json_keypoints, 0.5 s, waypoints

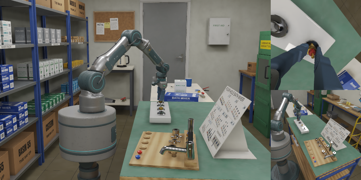R 445 506 79, -6 17 -98, -34 92 18, 23. Base. Camera 394 -1672 528, -6 98 -17, 100 6 0
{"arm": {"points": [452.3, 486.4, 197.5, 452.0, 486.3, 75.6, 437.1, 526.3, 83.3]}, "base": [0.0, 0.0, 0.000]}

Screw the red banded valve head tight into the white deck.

{"arm": {"points": [444.2, 488.0, 197.5, 451.9, 496.9, 77.7, 465.4, 511.1, 81.3]}}
